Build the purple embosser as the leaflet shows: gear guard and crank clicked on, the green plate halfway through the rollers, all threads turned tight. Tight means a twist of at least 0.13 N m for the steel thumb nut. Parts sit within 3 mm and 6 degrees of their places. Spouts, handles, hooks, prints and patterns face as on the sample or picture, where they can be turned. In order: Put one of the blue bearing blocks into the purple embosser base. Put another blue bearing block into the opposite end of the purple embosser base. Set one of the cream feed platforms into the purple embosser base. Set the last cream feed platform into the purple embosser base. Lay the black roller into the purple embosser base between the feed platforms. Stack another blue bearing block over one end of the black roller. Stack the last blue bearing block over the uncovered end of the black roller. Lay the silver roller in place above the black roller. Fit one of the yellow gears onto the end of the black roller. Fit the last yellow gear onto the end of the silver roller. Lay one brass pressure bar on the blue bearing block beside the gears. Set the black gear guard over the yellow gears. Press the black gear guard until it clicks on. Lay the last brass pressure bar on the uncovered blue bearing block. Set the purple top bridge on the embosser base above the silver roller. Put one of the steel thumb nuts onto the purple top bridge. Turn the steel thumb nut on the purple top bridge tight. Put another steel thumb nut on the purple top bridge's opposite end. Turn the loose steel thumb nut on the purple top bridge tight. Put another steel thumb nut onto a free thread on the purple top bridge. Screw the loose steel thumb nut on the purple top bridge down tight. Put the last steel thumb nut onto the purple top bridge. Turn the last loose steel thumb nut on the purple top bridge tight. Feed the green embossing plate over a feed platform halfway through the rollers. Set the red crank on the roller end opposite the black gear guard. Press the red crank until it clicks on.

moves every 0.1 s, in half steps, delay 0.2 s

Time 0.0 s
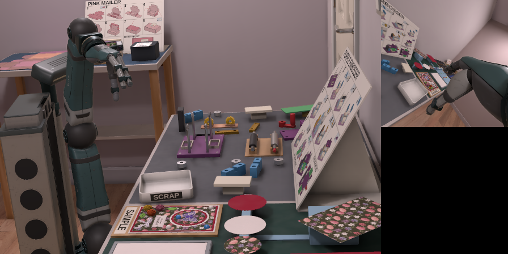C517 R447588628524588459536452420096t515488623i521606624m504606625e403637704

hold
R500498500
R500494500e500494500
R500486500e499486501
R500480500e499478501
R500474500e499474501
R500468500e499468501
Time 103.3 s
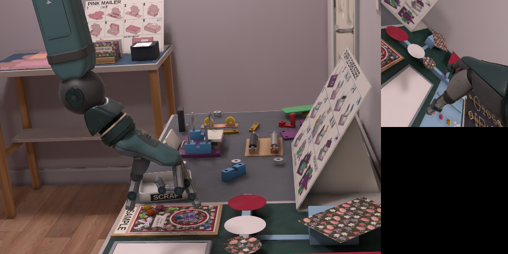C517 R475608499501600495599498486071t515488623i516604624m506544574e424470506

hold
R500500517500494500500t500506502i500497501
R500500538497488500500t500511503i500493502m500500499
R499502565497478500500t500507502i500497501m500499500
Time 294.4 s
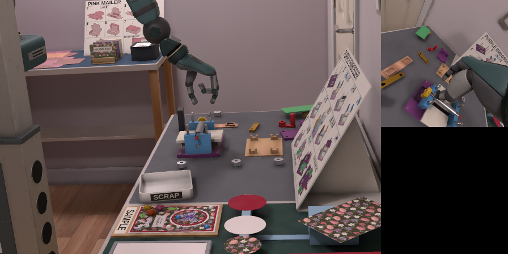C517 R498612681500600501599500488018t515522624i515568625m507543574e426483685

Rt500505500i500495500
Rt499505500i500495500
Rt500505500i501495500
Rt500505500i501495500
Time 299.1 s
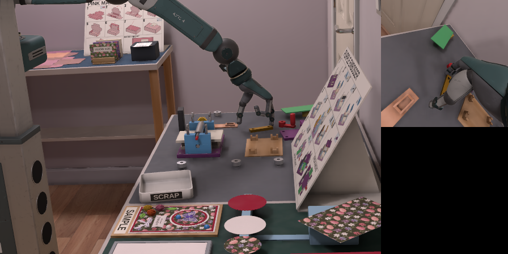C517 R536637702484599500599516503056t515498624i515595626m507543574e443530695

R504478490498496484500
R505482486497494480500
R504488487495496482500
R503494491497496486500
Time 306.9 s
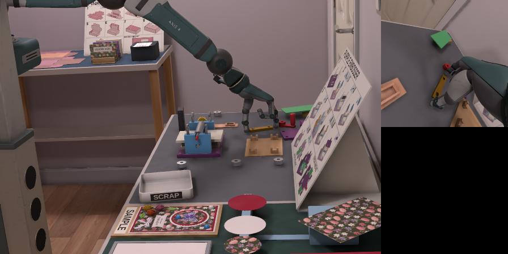C517 R539640698502600492598500518050t515502624i515591625m506543571e441533688

Rm500500501
hold
R500502500500500497500
R499502499501500496500
R497502500500500497500
hold
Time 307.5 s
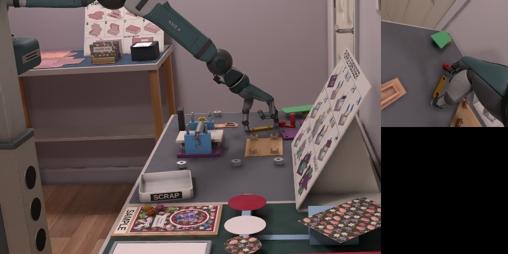C517 R539640698503600492598499518050t515502624i515591625m506543574e441533688

hold
R500504500t500506500i500494500
hold
Ri500494500
Rt500502500i500499500
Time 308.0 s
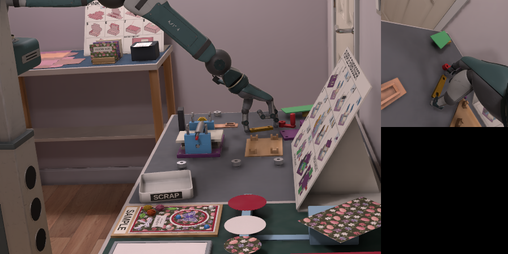C517 R539640698504600492598498518049t515502624i515590625m506543574e441532688

Rt500506500i500496500
Rt501510500i501492500m500500497
Rt501512500i501490500
Rt501513500i501490500m500500497
Rm500500497
Rm500500497
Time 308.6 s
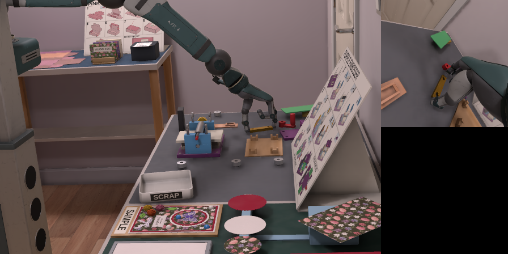C517 R539640698504600492598498518045t515504624i515584625m506544571e441532688

Rm500500497
hold
Rm500500497
R500502500
R500498500
R500494500m500500497
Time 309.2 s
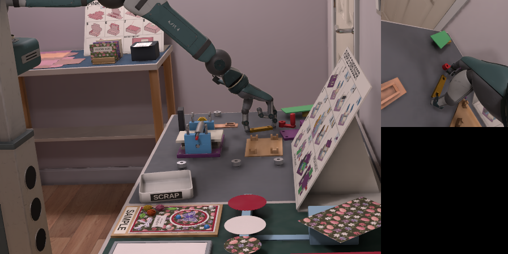C517 R539640698504600492598498518045t515504624i515584625m506544567e441532688

R500490500
R500490500
Rt500511500i500490499m500501499
Rt500510500
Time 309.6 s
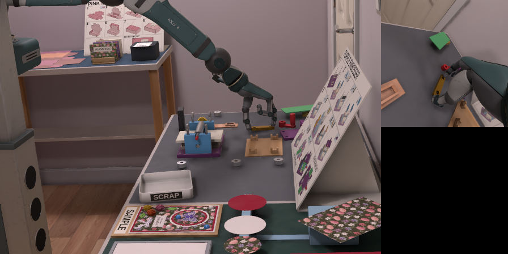C517 R539639698504600492598497518039t515509624i515582625m506544564e441531688

hold
hold
hold
R500502500500500503500
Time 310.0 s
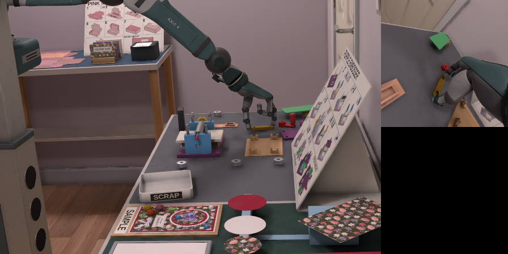C517 R539638698504600492598498518039t515509624i515582625m506545563e441531688

R500504500t500507500i501492500
R500504500500500503500t500503500i500497500
R499506501t500499500i500501500
Rt500497500i500503500
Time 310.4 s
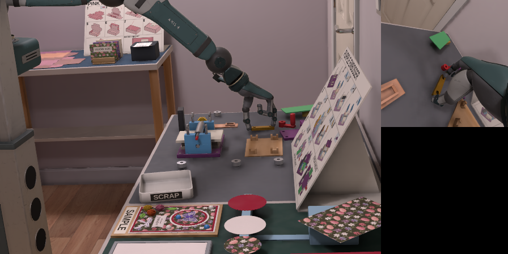C517 R539639698503600492598499518039t515509624i515582625m506545563e441531688

Rt500495500i500506500
Rt500492500i501511500m500499505
Rt500495500i501512500m500498507
Ri501511500m500499509
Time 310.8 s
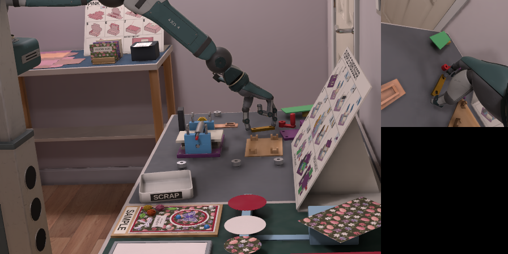C517 R539639698503600492598499518044t515505624i514585625m506545563e441532688

hold
Rm500501504
Ri501500500
Ri501499500m500500502
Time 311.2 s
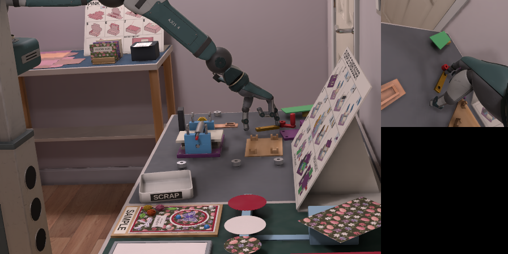C517 R539639698503600492598499518054t515501624i515598625m506543573e441532688

Ri501497500
Ri501497500
R491504497i501496500
R482504496i501496500
R474502495i500495500
R474502495
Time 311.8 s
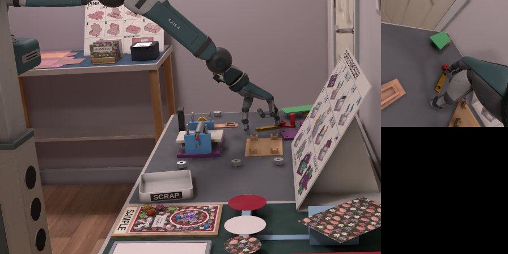C517 R539639698503600492598499518053t515501624i516596625m506543574e441531688

R477504495i500496501
R480502495i500497501
R487494496
R497488500t500497500i500500501
